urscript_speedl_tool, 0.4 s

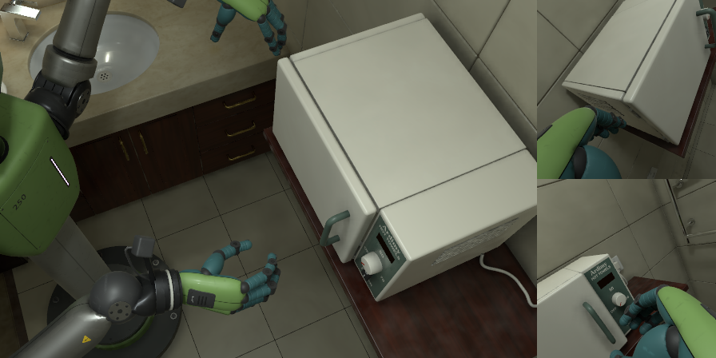R 6 798 284, 56 41 72, 81 -10 -57, 33, tips 16 26 123, 21 72 125, 4 77 125, -12 77 122, -27 79 109. L -17 747 676, 0 100 0, -98 0 20, 96, tips 15 12 123, 21 -106 124, 4 -106 125, -13 -107 122, -28 -104 102. Camera 981, 3 89 46, 100 -3 0

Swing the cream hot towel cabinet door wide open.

speedl(in_tool([-0.028, 0.096, 0.144, -0.23, 0.81, 0.22]), a=5) # right
rq_move(142) # right
set_thumb([-0.002, 0.003, 0.002]) # right
set_index([0.000, 0.003, 0.001]) # right
set_middle([0.000, 0.000, 0.000]) # right
set_ring([0.000, 0.000, 0.000]) # right
set_little([0.000, 0.000, 0.000]) # right
speedl(in_tool([0.000, 0.000, 0.000, 0.00, 0.00, 0.00]), a=5) # left
rq_move(0) # left
set_thumb([0.000, 0.000, 0.000]) # left
set_index([0.000, 0.000, 0.000]) # left
set_middle([0.000, 0.000, 0.000]) # left
set_ring([0.000, 0.000, 0.000]) # left
set_little([0.000, 0.000, 0.000]) # left
